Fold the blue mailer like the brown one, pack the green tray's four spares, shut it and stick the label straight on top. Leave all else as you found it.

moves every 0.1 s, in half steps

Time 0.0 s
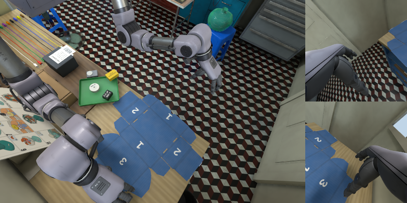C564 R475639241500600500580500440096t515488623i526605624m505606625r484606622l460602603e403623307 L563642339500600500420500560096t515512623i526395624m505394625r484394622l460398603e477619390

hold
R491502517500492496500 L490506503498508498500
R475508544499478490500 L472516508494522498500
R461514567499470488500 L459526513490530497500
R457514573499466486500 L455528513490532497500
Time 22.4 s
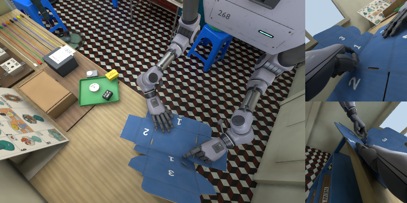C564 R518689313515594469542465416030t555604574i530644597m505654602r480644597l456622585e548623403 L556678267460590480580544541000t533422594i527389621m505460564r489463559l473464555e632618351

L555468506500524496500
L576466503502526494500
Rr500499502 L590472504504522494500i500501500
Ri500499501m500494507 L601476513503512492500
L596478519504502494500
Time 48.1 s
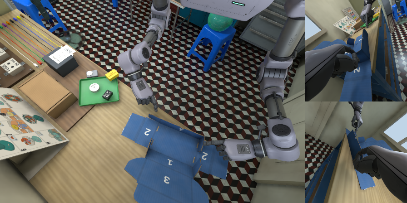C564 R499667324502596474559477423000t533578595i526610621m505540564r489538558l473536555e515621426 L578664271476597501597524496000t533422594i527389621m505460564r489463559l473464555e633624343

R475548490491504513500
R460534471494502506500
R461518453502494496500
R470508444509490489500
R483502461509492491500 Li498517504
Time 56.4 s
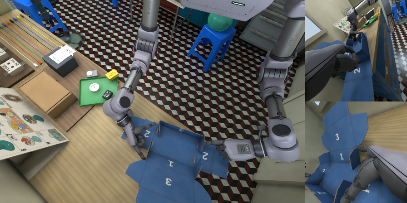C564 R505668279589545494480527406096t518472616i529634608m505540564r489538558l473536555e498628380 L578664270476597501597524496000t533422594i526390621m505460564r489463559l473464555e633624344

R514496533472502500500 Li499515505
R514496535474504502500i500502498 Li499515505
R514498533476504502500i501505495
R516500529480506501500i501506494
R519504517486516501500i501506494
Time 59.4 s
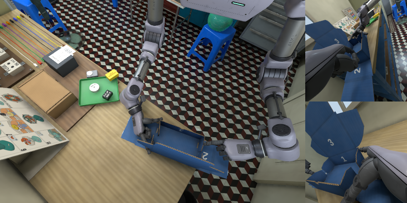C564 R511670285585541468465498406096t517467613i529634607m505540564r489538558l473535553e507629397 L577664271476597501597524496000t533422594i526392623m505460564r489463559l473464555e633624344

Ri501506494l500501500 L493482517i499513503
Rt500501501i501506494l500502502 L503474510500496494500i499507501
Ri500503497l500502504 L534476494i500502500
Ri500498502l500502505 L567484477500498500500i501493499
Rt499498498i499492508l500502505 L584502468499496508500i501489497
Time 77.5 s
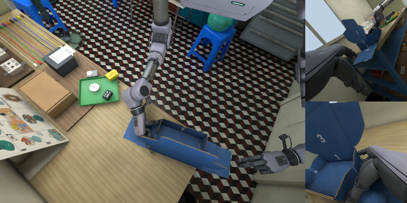C564 R512672284577556470460506408096t509468613i527619618m505540564r489538558l473536557e516628394 L613673258448585490583553516096t515512623i526395624m505394625r489460566l473462559e659608335

Rt501502502
hold
Rt501501501
Ri500498501
hold
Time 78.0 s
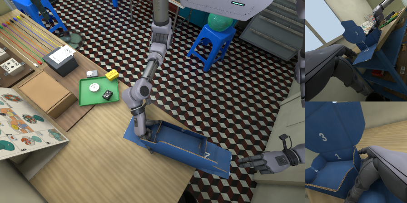C564 R512672284577556471461506408095t509471615i528621617m505540564r489538558l473536557e516628394 L613673258448585490583553516096t515512623i526395624m505394625r489460566l473462559e659608335

Rt501499499
hold
Rt501499499
hold
hold
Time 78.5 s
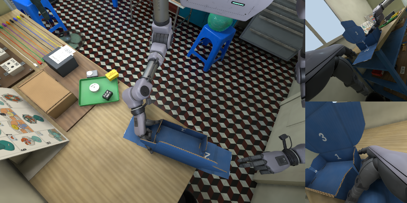C564 R512672284577556470460506408096t509468612i528620617m505540564r489538558l473536557e517628394 L613673258448585490583553516096t515512623i526395624m505394625r489460566l473462559e659608335

hold
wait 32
L498528502500498504500t500493501i499506501m500504500
L496558504499496510500t500489501i499509501m500507500
L494574506497494512500t500487501i499511500m500510500
L494568506497494512500t500488500i499510500m500511500
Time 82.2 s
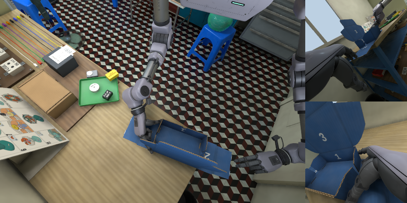C564 R512672284577556470460506408096t509468612i528620617m505540564r489538558l473536557e517628394 L612680258444582488580557517088t515504624i525402626m505399625r489460566l473462559e652611330

L481550509497498512500t500489500i499510500m500511500
L465524510497502512500t500489500i499510500m500511500
L463492509499508508500i499511500m500511500
L468466502500514506500t500494500i500505500m500511500
L474448496500518504500t500496500i500504500m500505500
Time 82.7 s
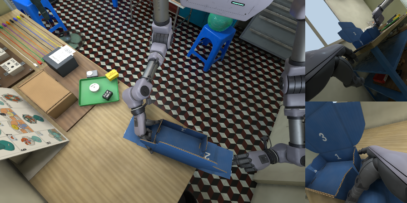C564 R512672284577556470460506408096t509468612i528620617m505540564r489538558l473536557e517628394 L604685260435575488574566513054t515488624i523420625m505418625r489460566l473462559e645613326

L474440494500520502500t500496500i500502500m500504500
L470438500500522502500t500497500i500503500
L464442504500524500500t501483498i499509499m500509499r500500498l500500498
L455448509500520500500t502469492i499516497m500515496r500500497
L449450512500518498500t500502500i500498500m500498500r500500501l500500501
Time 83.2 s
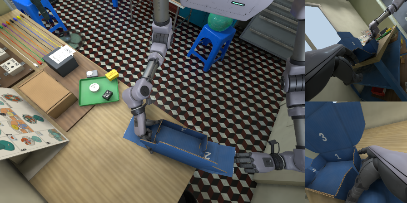C564 R512672284577556470460506408096t509468612i528620617m505540564r489538558l473535557e517628394 L595670260433575501575567499025t516470622i523430624m505430624r489460564l473462558e646613327

L447456516500516498500m500492502r500500502
L447458514500516498500m500487503
L445464514500516498500m500492501
L443466514500518498500
L443472514500518498500
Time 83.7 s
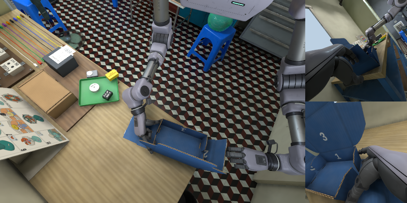C564 R512672284577556470460506408096t509468612i528621617m505540564r489538558l473536557e517628394 L581660264436576510575565488047t515483624i523423625m505420625r489460566l473462560e642616329

L443478516500518498500
L441486516500518498500m500500501
L441494518500518498500
L445502516500514498500m500501500
L451508513500512494500m500501500
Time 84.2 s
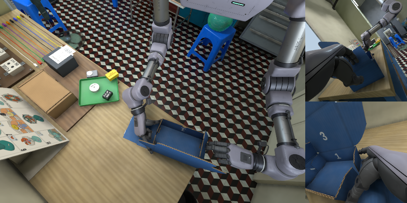C564 R512672284577556470460506408096t509468612i528621617m505540564r489538558l473536557e517628394 L566656269439577519573564476045t515483624i523425625m505423625r489460566l473462560e629620327

L459514513497508488500
L465514510493504482500i500497501
L477514510490502475500i500499500
L483510509488502467500m500498501
L488508507488500465500
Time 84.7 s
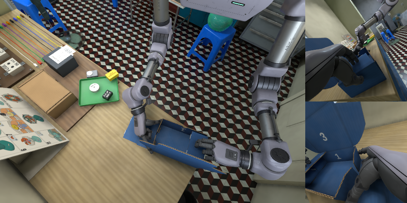C564 R512672284577556470460506408096t509468612i528621617m505540564r489538558l473535557e517628394 L559659271455588517582548469046t515483624i523422625m505422625r489460566l473462560e618623330

L488508507487500463500
L490512507487502463500
L488514507485504463500
L490514505486504465500
L490512505488504467500m500501499
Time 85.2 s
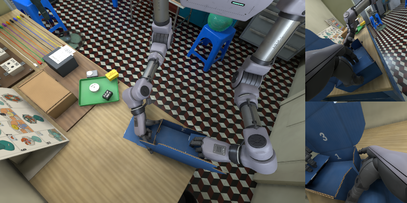C564 R512672284577556470460506408096t509468612i528621617m505540564r489538558l473536557e517628394 L557662272485599505592515464047t515484624i523422625m505421626r489460566l473462560e602625335

L494510504492504478500
Lm500501500
hold
Lt500492500i500503500m500503500r500500498l500500499
Lr500500497l500500497
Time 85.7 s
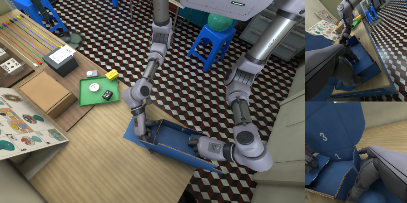C564 R512672284577556470460506408096t509468612i528621617m505540564r489538558l473535557e517628394 L557663272495600502592505462047t515485624i523423625m505422625r489460566l473462560e595625336

Lt500492499m500504499
L504504502500502498500i500502500
L508506499
L508506499500502496500t501493500i500503500m500504500
L508506499t501494500i500504500m500504500
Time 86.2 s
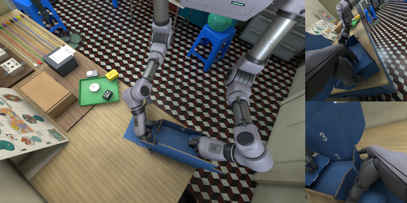C564 R512672284577556470460506408096t509468612i528621617m505540564r489538558l473535557e517628394 L558664271496600501592504461041t515480624i523425625m505424625r489460563l473462557e595625336

L506506500i500505500m500505500
L508506499498502496500t501495499i500505499m500506499
L508504499t500495499i500505499m500506499
L506502500i500505499
L508502497500500498500t500496500
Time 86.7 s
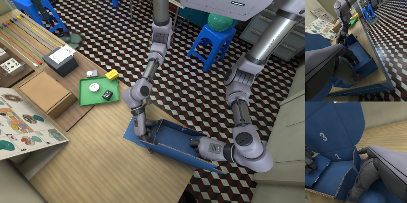C564 R512672284577556470460506408096t509468612i528621617m505540564r489538558l473535557e517628394 L559665271498600500592502460033t515476624i523429625m505428625r489460563l473462557e595625336

L508502497500502496500m500504500
L510502497498502496500i500504500
L510502499t500497500
L508502499498500496500t500496499m500504499
L506502500500502500500i500505499m500504499
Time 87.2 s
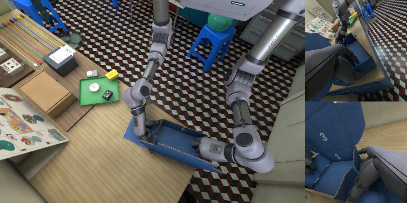C564 R512672284577556470460506408096t509468612i528621617m505540564r489538558l473535557e517628394 L561665270501600499591499459026t515471624i523430625m505430625r489460563l473462557e595624335

L506502500505502508500t500497499m500505499
L506500500505500510500
L506500500
hold
Li500504500
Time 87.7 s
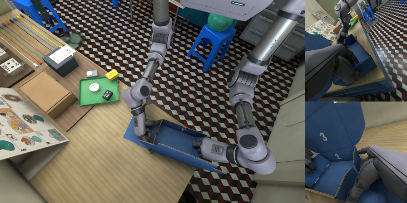C564 R512672284577556470460506408096t509468612i528621617m505540564r489538558l473536557e517628394 L561665270496600501591504459022t515469623i522432625m505432625r489460563l473462557e598625334

R502500500500500500500 L502500500
hold
Rt501501501 Lt500498500m500503499
Lt500495499i500504499
Lt501494499m500503499r500499499
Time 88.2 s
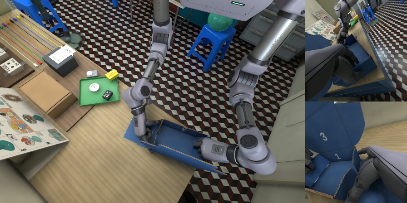C564 R512672284577557470460506408096t510468613i528620617m505540564r489538558l473536557e517628394 L561665270496600501591504459021t515470623i522433625m505434625r489460563l473462557e598625334

Rt501502502 Lt501492499i500505499
R500502500500500498500t501505503 L500502502502500502500t501492498i500505499m500504499l500499499
R500506500500502496500t501506504 L500502504505500508500t501490498i499506499m500505499r500500499
R500508500500502494500t501506504 L502502504507500516500t501489497i499507499m500505499
Rt502507504 L506502502510500521500t501487496i499507498m500505499
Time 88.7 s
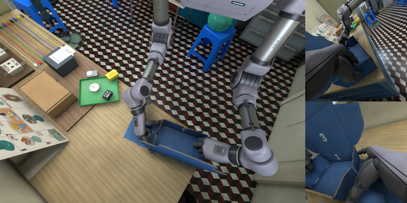C564 R512672284577555469460506409095t509470614i527620618m505540564r489538558l473535557e516628394 L561665271491600504591510459018t515469624i522435625m505436624r489459562l473461556e602625333

L504502502509502519500t502485495i499507498m500505499r500500499
Rt502504502 Lt503484495i499507498m500505499l500500499
L498502502t503484495i499507498m500505498
Rt501500501 Lt503483495i499507498m500506498
Rt502503502 Lt504482494i499508498m500506498r500500499
Rt502505504 L496500502500500502500t504481494
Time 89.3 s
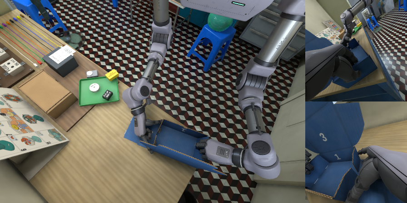C564 R512672284577556470460506409096t509469613i527620618m505540564r489538558l473535556e516628394 L562665270483598508589519459012t514466623i522438625m505439624r489459561l473461555e607624331

Rt502507504 L498500502505500512500t504480493i499509497m500507497l500500499
Rt502506504 L502500502510500525500t504479492i499510497
Rt502503502 L502500502508500524500t504478491m500507497
Rt502502501 Lt504477491m500508497r500499499
L496500502502500504500t504475490i499513496m500510496
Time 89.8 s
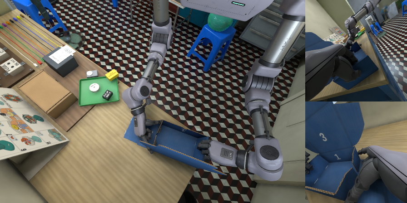C564 R512672284577556470460506409095t509470614i527619618m505540564r489538558l473535556e516628394 L562664270471595512586531460011t515465623i522438625m505439625r488459560l473461554e613624330

Lt504475489i499514495m500511495
Rt502501501 Lt504473489m500511495r500500499l500499499
Rt502503503 Lt504476491i499512496m500510496
Rt502504503 L494500504495500492500t502490497i500505499m500504499
Rt502506504 L492502505492500478500t500501500i500499500m500499500r500500501l500501501
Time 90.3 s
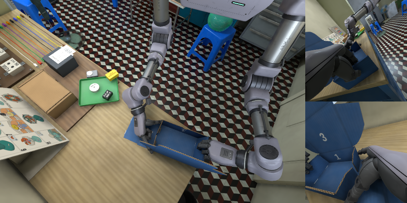C564 R512672284577556470460506409094t509470614i527619618m505540564r489538558l473535556e516628394 L562664270472595512587530460012t515465623i522438625m505439625r488458559l472461553e612624330

L490504505490500471500
Rt502503502 L490504505490500471500i500499500m500499500
L492504505488500469500t500500499i500499500m500499500
L494504504488500469500t500500499i500498500m500498500
L496504502492500478500t500501499i500497499m500497499
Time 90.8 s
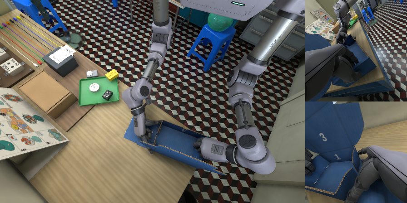C564 R512672284577556470460506409095t509470614i527619618m505540564r489538558l473535556e516628394 L561665271500600501591501459020t514470623i522434626m505435625r488458560l473462554e598624334

L498502502
Rt501499500
Rt502501501 Lt501503501i500498500m500498500r500502505l500501504
Rt502502501 Lt501495500i500503500m500503500
Rt502502502 Lt502485496i499508498m500508498r500501502l500500502
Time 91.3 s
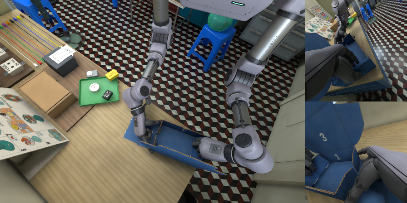C564 R511672284577556470460506409095t510470614i527619618m505540564r489538558l473535556e516628394 L561665271502600501591499459023t515471624i522432625m505433625r489460564l473463558e595624335

Lt501487497i499508499m500507498r500499498l500499498
Rt501503502 L500500500t501487497i499507499m500507498
Lt502487496r500499498
Lt502485496i500506499m500505499
Rt501499499 Lt502484495i500507498m500506499
Rt501500500 Lt502482494i499508498m500506498r500500499l500500499
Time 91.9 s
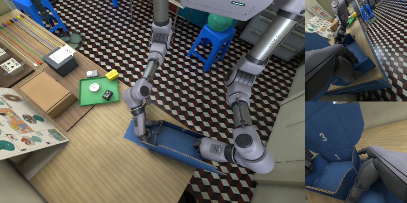C564 R511672284577556470460506409096t509469613i527619618m505540564r489538558l473535556e516628394 L562665271502600501591498459014t515467623i522438625m505439624r488459561l473462555e595624335

Rt501502501 Lt502481493m500507497
R502506502500500496500t501503502 L498500500502500504500t503479493i499509497m500508497
L500498500505500516500t503478492
L502496500510500527500t503477492i499509497m500508497
L504496500512500533500t503476491i499509497m500508497r500500499
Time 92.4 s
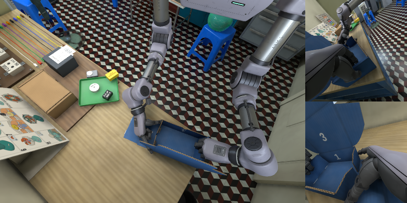C564 R511672284577556469459506409095t509470613i527619618m505540564r489538558l473535556e516628394 L562665271489599506590512459012t515466624i522439625m505440624r488459560l473462554e601625333

L504496500510500529500t503475490i499510497m500509496l500499499
hold
Lt503475489i499511496m500511495
Lt504474489i499512496
Lt504473488i499513495m500512494r500499499
L496500502500500496500t502483494i499508497m500507497
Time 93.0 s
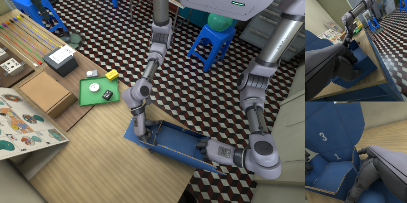C564 R511672284577556469460506409095t509470613i527619618m505540564r489538558l473535556e516628394 L562664271480598509589522460011t515465623i522438625m505439624r488458559l472461554e608624331

L494502502495500484500t500497499i500501499m500501499r500501500
L492504503490500475500t500501500i500499500m500499500r500501501
L490504503488500469500
L492502503490500473500t500499499i500499500m500499500
L496500502493500482500t500499499i500499500m500499500
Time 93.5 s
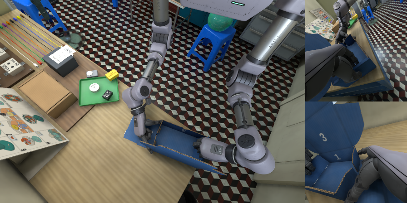C564 R511672284577556469460506409095t509470614i527619618m505540564r489538558l473535556e516628394 L561665271500600501591500459018t515470624i522437625m505437624r488459559l472461554e597624334

Lt500500499i500496500m500496500
hold
Li500497500m500497500
hold
hold
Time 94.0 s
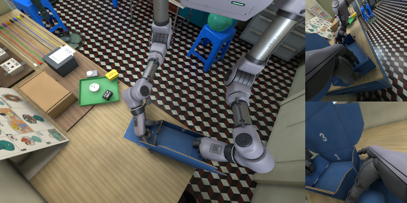C564 R511672284577556469460506409095t509470614i527619618m505540564r489538558l473535556e516628394 L561665271502600500591498459024t514471623i522432625m505433625r488459559l472461554e595624335

L502502502t501499500r500501506l500502506
Lt501493499i500504499m500504499r500501505l500501504
Lt502486496i499508498m500507498r500500501l500500501
Lt502482495i499510498m500509497r500500497
Lt501486496i500506499m500506498l500500498
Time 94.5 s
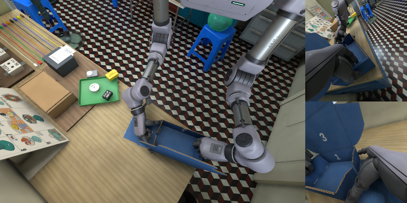C564 R511672284577556469459506409095t509470614i527619618m505540564r489538558l473535556e516628394 L562665271502600500591498459014t515466623i522437624m505438623r489460562l473461556e595624335

Lt501492498i500503500m500502500r500500497l500500498
Lr500499497l500500498
Lt502480492i499509497m500508497l500499498
Lt505467484i499516494m500515493l500499498
Lt505463480i499518493m500516492r500499498l500499498
Lt506462480i499519493m500518492l500499498
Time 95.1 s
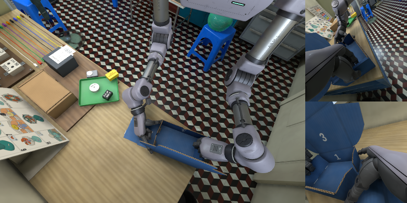C564 R511672284577556469460506409095t509470614i527619618m505540564r489538558l473535556e516628394 L562665271502600500591498459012t514466623i522438624m505438624r488459558l472460553e595624335

Lt506462479
Lm500518491r500499499
Lt506461479
hold
L500500500505500510500
